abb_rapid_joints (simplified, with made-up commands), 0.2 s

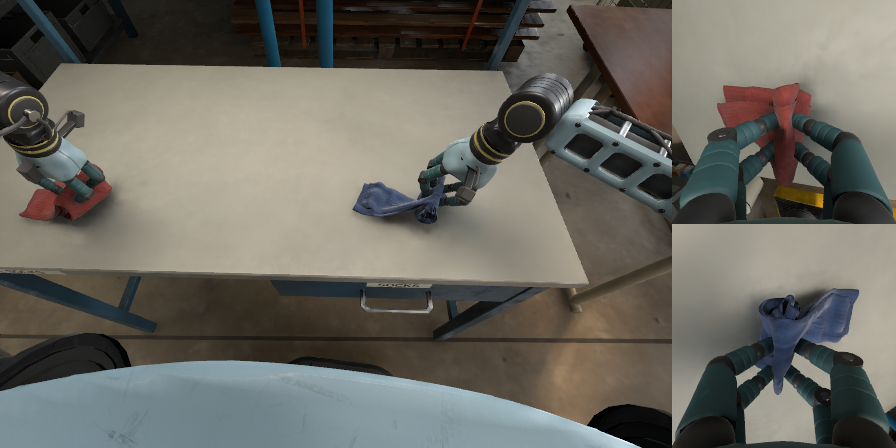R joints 71 51 -77 106 84 -75 -21, 479 -140 881, 8 28 -95, 27 92 30, 10, tips 18 -13 129, 19 13 129, -19 5 132, -19 -17 131. L joints 71 90 -81 101 -110 82 -81, 403 550 880, 3 31 -95, -8 -95 -31, 8, tips 18 13 129, 19 -11 129, -19 -12 130, -19 14 129. Torso joints 663. Base. Head 7 60. Camera 119 9 1346, 49 6 -87, 12 -99 0
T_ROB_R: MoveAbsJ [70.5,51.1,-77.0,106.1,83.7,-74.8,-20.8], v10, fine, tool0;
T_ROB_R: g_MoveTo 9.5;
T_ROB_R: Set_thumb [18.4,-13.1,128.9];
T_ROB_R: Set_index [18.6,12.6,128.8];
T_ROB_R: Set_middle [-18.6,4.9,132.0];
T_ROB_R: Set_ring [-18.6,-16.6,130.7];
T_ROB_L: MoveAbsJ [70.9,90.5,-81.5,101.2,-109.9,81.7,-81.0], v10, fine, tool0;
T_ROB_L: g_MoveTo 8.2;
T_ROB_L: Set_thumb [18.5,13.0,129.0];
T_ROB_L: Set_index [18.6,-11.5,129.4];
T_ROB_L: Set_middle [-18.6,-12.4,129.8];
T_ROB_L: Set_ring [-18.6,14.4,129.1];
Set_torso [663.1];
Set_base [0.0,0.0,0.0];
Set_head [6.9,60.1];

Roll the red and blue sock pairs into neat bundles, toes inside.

T_ROB_R: MoveAbsJ [65.6,57.5,-73.7,108.9,88.9,-65.8,-28.2], v150, fine, tool0;
T_ROB_R: g_MoveTo 0.0;
T_ROB_R: Set_thumb [18.4,-3.1,124.9];
T_ROB_R: Set_index [18.6,-1.9,122.1];
T_ROB_R: Set_middle [-18.6,-21.3,116.5];
T_ROB_R: Set_ring [-18.6,7.5,119.6];
T_ROB_L: MoveAbsJ [69.5,89.4,-82.2,106.8,-120.4,86.1,-71.4], v150, fine, tool0;
T_ROB_L: g_MoveTo 0.0;
T_ROB_L: Set_thumb [18.5,1.8,124.4];
T_ROB_L: Set_index [18.6,5.5,121.6];
T_ROB_L: Set_middle [-18.6,6.8,120.6];
T_ROB_L: Set_ring [-18.6,-2.1,122.1];
Set_base [0.1,0.2,0.0];
